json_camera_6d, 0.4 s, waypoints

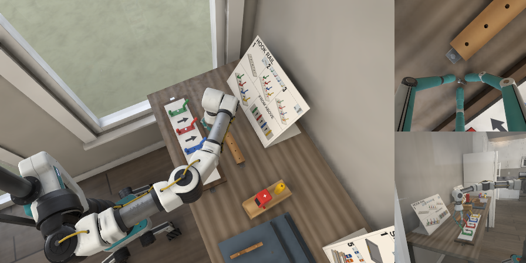R 84 -3 1282, 8 42 90, -77 61 -21, 22, tips 0 -17 199, 15 8 199, -15 8 200. Base. Camera 1176, -9 -42 -90
{"arm": {"position": [0.084, -0.003, 1.282], "rotation": [0.636, 0.676, -0.372, -0.767, 0.606, -0.210], "gripper": 0.022, "thumb": [0.000, -0.017, 0.199], "index": [0.015, 0.008, 0.199], "middle": [-0.015, 0.008, 0.200]}, "base": [0.000, 0.000, 0.000]}

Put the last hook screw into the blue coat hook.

{"arm": {"position": [0.084, -0.002, 1.282], "rotation": [0.635, 0.677, -0.372, -0.768, 0.605, -0.210], "gripper": 0.008, "thumb": [0.000, -0.010, 0.199], "index": [0.008, 0.005, 0.199], "middle": [-0.008, 0.004, 0.200]}, "base": [0.000, 0.000, 0.000]}
